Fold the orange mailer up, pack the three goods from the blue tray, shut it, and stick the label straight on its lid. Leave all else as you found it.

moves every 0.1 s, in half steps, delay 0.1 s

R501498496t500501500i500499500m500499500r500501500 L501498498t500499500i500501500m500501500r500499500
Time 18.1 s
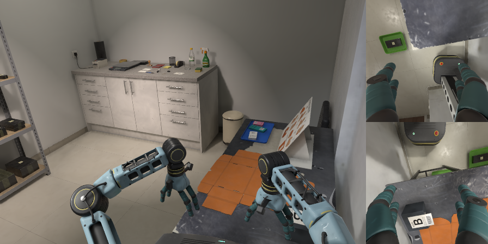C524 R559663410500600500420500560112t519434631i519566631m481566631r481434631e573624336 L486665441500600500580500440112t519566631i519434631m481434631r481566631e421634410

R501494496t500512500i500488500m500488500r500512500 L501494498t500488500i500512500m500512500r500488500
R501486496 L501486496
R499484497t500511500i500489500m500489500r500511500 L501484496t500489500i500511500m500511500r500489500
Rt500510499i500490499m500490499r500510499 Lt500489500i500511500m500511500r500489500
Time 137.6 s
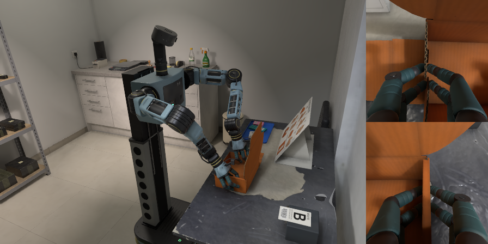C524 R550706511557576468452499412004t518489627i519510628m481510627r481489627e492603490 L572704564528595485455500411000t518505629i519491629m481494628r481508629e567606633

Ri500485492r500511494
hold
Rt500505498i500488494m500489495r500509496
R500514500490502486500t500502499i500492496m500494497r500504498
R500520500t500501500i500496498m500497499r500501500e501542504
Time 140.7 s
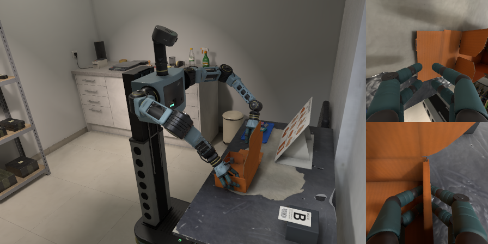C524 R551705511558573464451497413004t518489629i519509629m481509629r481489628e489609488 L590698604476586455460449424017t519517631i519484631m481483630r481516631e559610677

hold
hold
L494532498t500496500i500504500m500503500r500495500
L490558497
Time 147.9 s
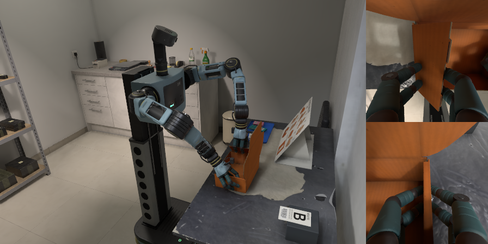C524 R551705511558573464450497414004t518489629i519510629m481509629r481489628e489609488 L566685561502600505453505412017t519517631i519483631m481484631r481517631e565589624

Lm500501500
hold
hold
hold
L514484529480500510500t500506500i500496500m500494500r500506500
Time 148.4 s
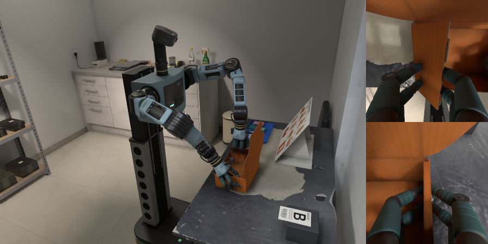C524 R551705511558573464450497414004t518489629i519510629m481509629r481489628e489609488 L566685561503600505453506412017t519517631i519483631m481484631r481517631e564589623

L530464558462500520500t500512500i500488500m500485500r500512500
L546438588450500526500i500486500
L554424603446500525500i500488499m500491500
L558428610443500522500i500495500m500497500
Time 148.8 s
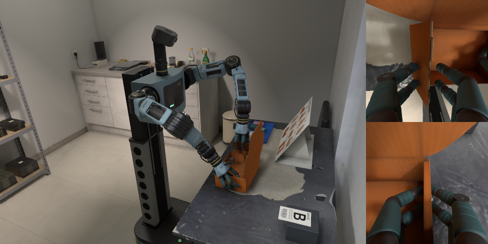C524 R551705511558573464450497414004t518489629i519510629m481509629r481489628e489609488 L570679570493599486453484413039t519527631i519472631m481472631r481527631e567588649

L562446616439502521500i500501500
L562490616443502520500i500502500
L564532616450502518500i500502500
L563566612459502518500
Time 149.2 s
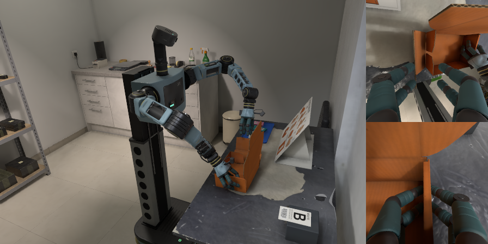C524 R551705511558573463450497414004t518489629i519509629m481509629r481489628e489609488 L580671587481587455456451424042t519529631i519470631m481470631r481529631e558598679

L558576602464502516500
L540558573474502511500
hold
hold
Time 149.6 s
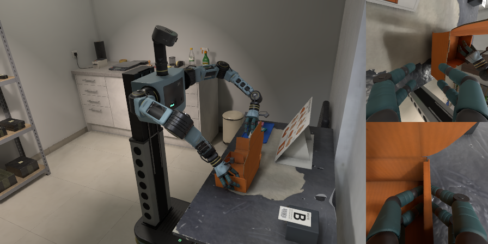C524 R551705511558573464450497413004t518489629i519509629m481509629r481489628e489609488 L589682603473574439461433437042t519529631i519471631m481470631r481529631e555606684

hold
hold
hold
L485540468480502510500
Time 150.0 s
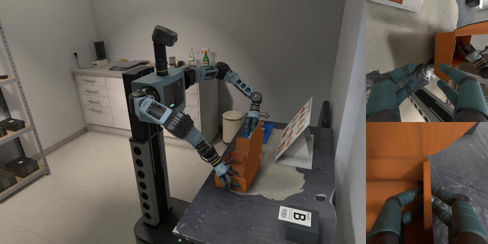C524 R551705511558573464450497413004t518489629i519509629m481509629r481489628e489609488 L589682603473574438461433437042t519529631i519471631m481470631r481529631e555606684

L467576437459506518500
L448594410446506525500e532590424
L439582399449504524500
L437552401466500516500
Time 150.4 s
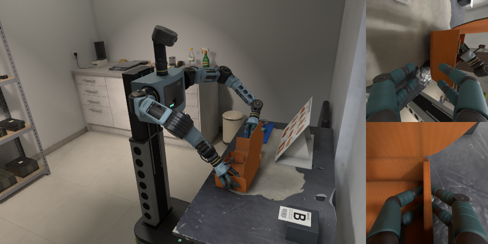C524 R551705511558573464450497413004t518489629i519509629m481509629r481489628e489609488 L584693594464557426467418453042t519529631i519471631m481471631r481529631e559617674

L442524404484500510500
L448494412507498498500
L452476418524498489500
L454466421540496481500
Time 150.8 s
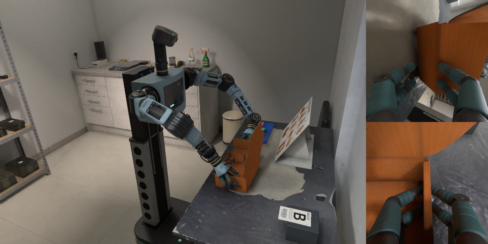C524 R551705511558573464450497413004t518489629i519509629m481509629r481489628e489609488 L575697579461549422471413460041t519529631i519471631m481470631r481529631e561620668

L457466424548496473500e541398437
Re503512505 L467476433554496469500r500502500e543382404
L476492444557496465500e535376375
L488506458556494463500e519376353
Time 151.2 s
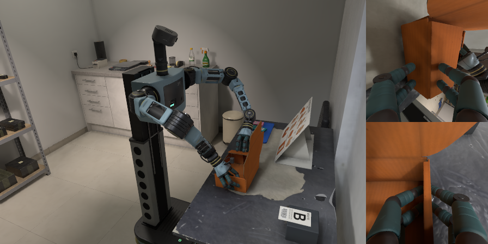C524 R551705511558573464450497414004t518489629i519510629m481509629r481489628e489609488 L569693567471573438461432439041t519529631i519471631m481470631r481528631e567603656

L497516470551492457500m500501500e500386341
L503522478542492452500r500501501e488416358
L507524479536492451500r500501501e481450379
L508526482527490446500i500503500m500503500e484482411
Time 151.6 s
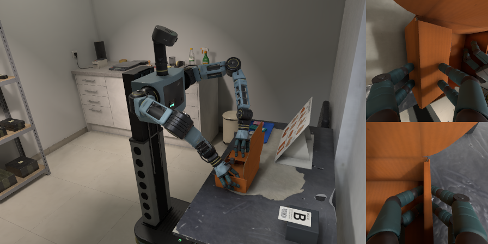C524 R551705511558573464450497414004t518489629i519510629m481509629r481489628e489609488 L568696563495592462450465421043t519529631i519469631m481469631r481530631e566588634

L512524481519486441500m500504500e493522441
L517524478508484435500i500504500e503560470
L524520476500484433500m500504500r500498500e509588490
Re503512505 L527518475496484432500i500504500m500505500e505600485
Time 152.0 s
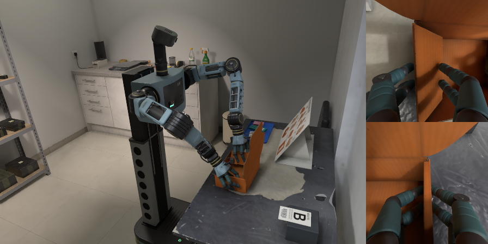C524 R551705511558573463449497414004t518490629i519510629m481509629r481489628e489609488 L570699561524593471448487415043t519529631i519470631m481469631r481531631e566593627

Rm500482490 L528518477496484432500r500497500e495594469
L521514481496486446500m500506499e489568461
L511508487496492465500i500504500m500506499r500497500e489542467
hold
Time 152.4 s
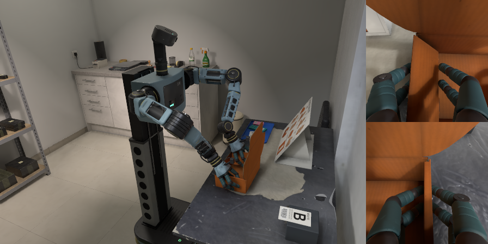C524 R550705511557573463449496414004t518490629i519510629m481510629r481489628e489609488 L575702558556578473454503411043t519529631i519470632m481469631r481530632e565605622

Li500505499m500507499r500497499
hold
Lm500508499
L503502499t500495500i500503499m500503499r500498499
L504502501499498497500i500502500m500501500r500499500
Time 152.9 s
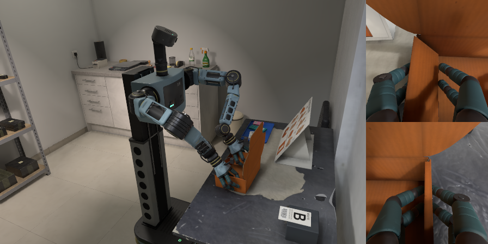C524 R551705511557573463449496414004t518490629i519511629m481510629r481490628e489609488 L575702558558577473454503411042t519529631i519470631m481469631r481530631e565606622

L505502506t500495500i500501500r500499500
L506502508t500496499i500510498m500510499r500491499
L505502510t500486495i500527491m500527492r500473492
L507504513t500476488i500543479m500543480r500457480
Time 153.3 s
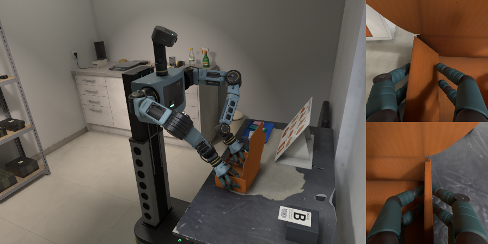C524 R551705511557573463449496414004t518490629i519511629m481510629r481490628e489609488 L576702558558577473454503411029t519520630i519474631m481473631r481525630e565606623

Rt500509496i500482491 L503504509500500500500t500475486i500544474m500545474r500457475
L499506504502502507500t500512505i500497502m500499502r500505503
L495508496507502513500t500518508i500492504m500494504r500513505e503506511
L495512494508500515500t500520508i500491505m500492504r500515505e502514513
